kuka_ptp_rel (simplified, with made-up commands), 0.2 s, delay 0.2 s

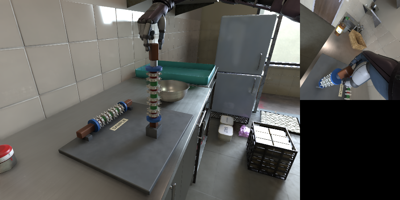R joints 113 46 -103 106 113 -53 -13, 476 -70 321, 0 -1 -100, 37 93 -1, 23, tips 13 14 105, 12 64 105, 6 36 62, -8 34 53, -18 33 49. Torso joints 814. Base. Camera 284 401 372, 37 -84 -40, -92 -40 -1

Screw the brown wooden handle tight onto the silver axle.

PTP_REL {A1 -0.41, A2 -0.44, A3 0.47, A4 -0.97, A5 0.96, A6 -1.38, A7 -2.13}
SET_little({little_x 0.9, little_y 0.0, little_z 0.8})
